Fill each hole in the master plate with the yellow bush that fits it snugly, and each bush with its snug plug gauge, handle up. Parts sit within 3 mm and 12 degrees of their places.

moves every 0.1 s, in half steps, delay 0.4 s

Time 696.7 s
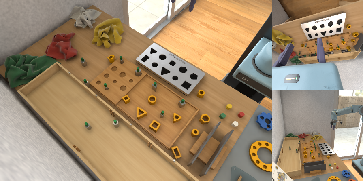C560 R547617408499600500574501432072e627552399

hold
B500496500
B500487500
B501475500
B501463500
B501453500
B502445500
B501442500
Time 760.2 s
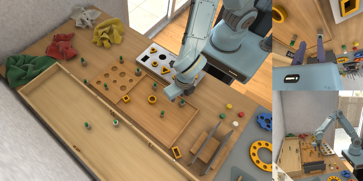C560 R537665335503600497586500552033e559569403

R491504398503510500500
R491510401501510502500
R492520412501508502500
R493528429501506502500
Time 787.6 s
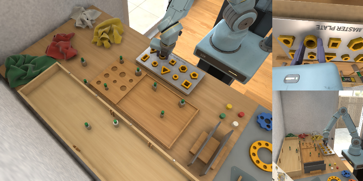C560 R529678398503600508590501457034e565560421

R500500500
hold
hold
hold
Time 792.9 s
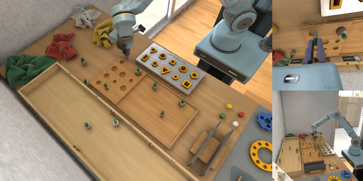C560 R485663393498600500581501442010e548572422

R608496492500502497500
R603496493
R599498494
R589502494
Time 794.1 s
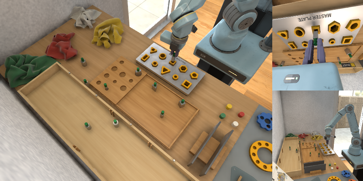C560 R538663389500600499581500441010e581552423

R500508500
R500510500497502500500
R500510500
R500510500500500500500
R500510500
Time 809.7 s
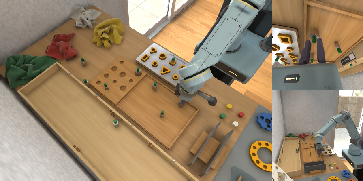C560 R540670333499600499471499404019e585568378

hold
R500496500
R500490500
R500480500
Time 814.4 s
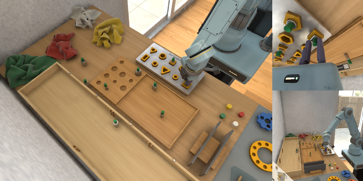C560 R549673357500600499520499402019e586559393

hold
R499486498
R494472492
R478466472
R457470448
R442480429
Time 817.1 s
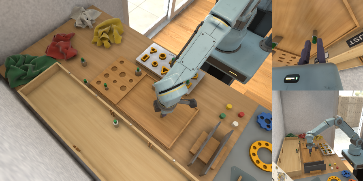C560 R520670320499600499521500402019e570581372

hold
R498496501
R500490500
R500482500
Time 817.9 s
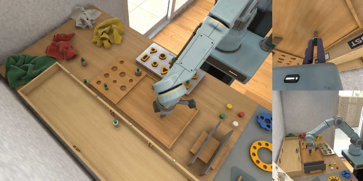C560 R519671321499600499520500402010e570581372

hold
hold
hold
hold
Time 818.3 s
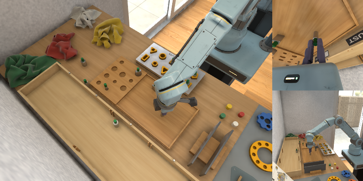C560 R520667321499600499520500402011e571579373

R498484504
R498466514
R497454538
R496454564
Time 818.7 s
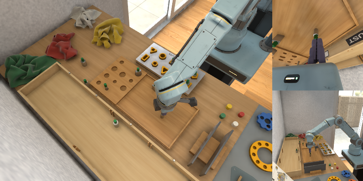C560 R520667321499600499521500402000e571579373

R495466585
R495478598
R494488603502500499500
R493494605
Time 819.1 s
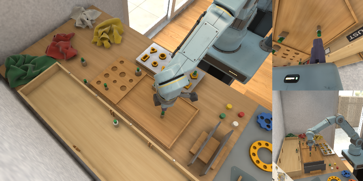C560 R519661325498600499520500402000e572575377

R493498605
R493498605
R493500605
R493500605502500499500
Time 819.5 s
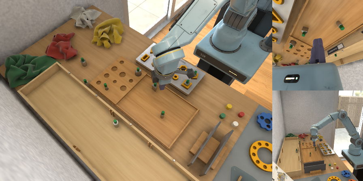C560 R518655345499600499520500402000e574565390

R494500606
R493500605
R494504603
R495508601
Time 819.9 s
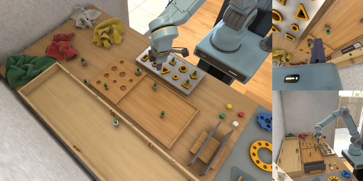C560 R516655368499600500520500402000e576559402

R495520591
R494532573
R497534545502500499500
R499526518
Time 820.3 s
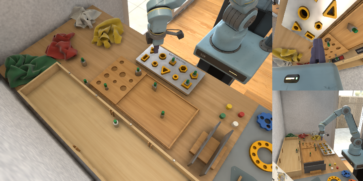C560 R515656392499600500521500402000e577556412

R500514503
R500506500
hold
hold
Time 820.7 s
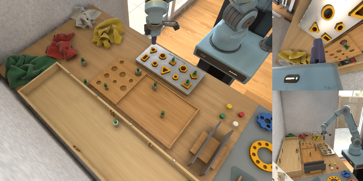C560 R514662408500600500520501402000e574556417

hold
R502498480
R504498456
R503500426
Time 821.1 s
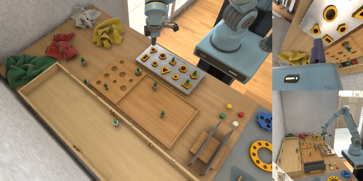C560 R514664408500600501521501402000e572557417

R505500405500500500519
R507500395
R507498395
R506500394
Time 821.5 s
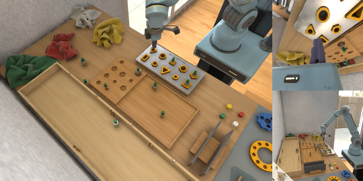C560 R514663402500600501520501402000e573557415

R507500393
R507500393
R506498394
R507500393
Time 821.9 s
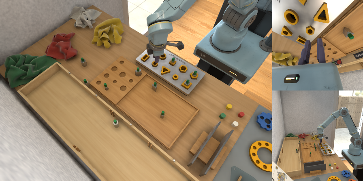C560 R516663379500600501520501402019e573560405

R509500394
R507500393497500500500
R506500394
R505502399
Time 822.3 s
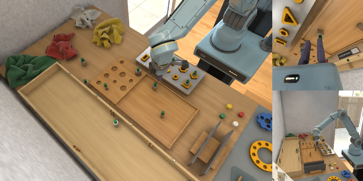C560 R517663355500600501521501402019e573564393

R505504409
R503510439
R501514469
hold
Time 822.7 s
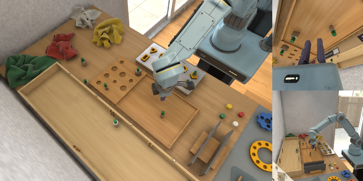C560 R519663331500600500521500402019e572572381

R500504497
hold
R500500500
hold
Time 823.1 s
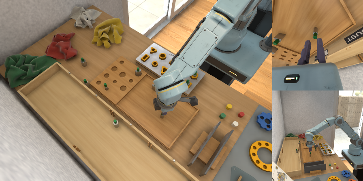C560 R520665320500600500520500402019e571579373

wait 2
R500506500
R501514502500500503500
R501524502
R500526500
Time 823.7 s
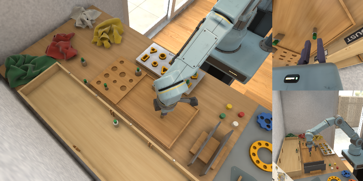C560 R520665320500600500521500402019e571579373

R498522501
R498514501500500500481
hold
R501502502
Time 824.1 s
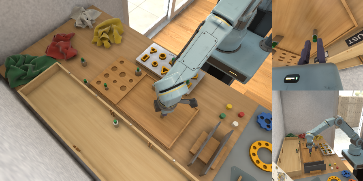C560 R520669320499600500521500402019e571580372

R501500502
hold
R500496500
R500488500
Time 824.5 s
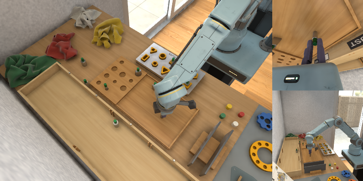C560 R520671320499600500521500402011e570581371

R498480501
R498476501
R500484500
hold
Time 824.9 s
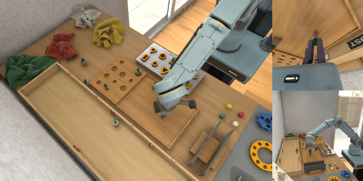C560 R520671320499600500521500402010e571581371

hold
hold
R499482506
R498464514
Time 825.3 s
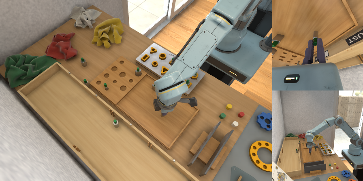C560 R520667320499600499521500402010e571579372

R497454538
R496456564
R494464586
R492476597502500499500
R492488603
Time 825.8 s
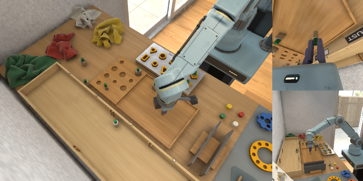C560 R520663322499600499520500402010e572577374

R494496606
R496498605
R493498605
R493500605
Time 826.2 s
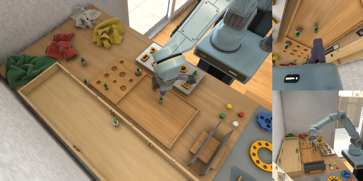C560 R518656339499600500520500402000e574568386

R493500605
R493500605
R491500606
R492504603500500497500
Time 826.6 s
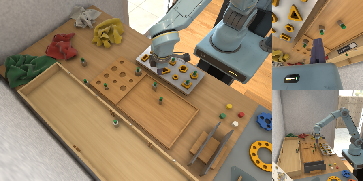C560 R517655363499600500520500402000e576561398

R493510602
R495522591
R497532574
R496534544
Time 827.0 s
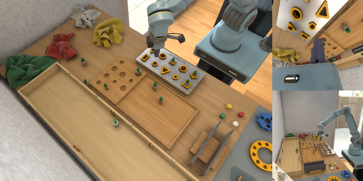C560 R515655386499600500520500402000e577556409

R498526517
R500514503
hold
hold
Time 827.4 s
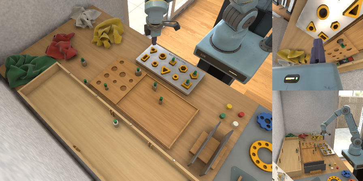C560 R514660406500600500520500402000e574556416

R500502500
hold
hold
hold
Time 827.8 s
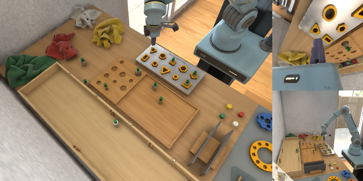C560 R513663408500600500520500402000e572557416

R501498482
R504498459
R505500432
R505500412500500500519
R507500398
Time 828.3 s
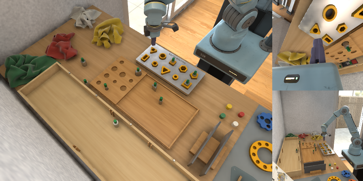C560 R513664408500600500520500402000e572557416

R507498395
R507500398
R508500397
R510500399
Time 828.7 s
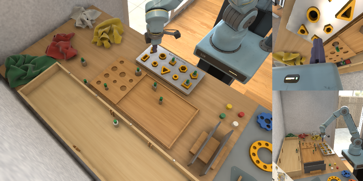C560 R514663394500600500520500402000e573558410

R507498398
R507500398
R508500400
R506502404
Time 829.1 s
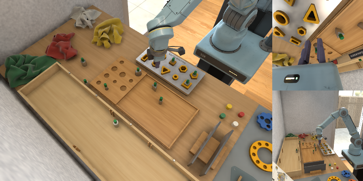C560 R516663372500600500520500402019e573561400

R506506417
R504510444
R502512473
R500508490498500501500
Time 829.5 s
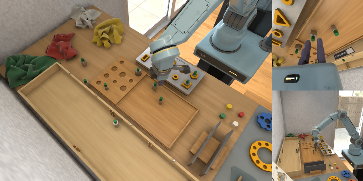C560 R518663349500600500520500402019e573567388

R500504497
hold
hold
hold
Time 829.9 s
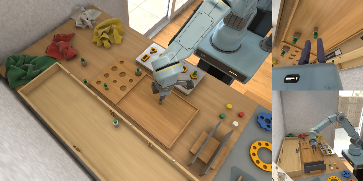C560 R519665336500600500520500402019e572572381

R501508502
R502516503500500503500
R501524502
R500526500
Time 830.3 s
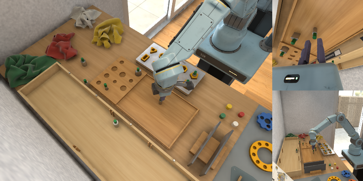C560 R519665336500600500520500402019e572572381

R500522500
R501512502500500500481
R500506503
hold
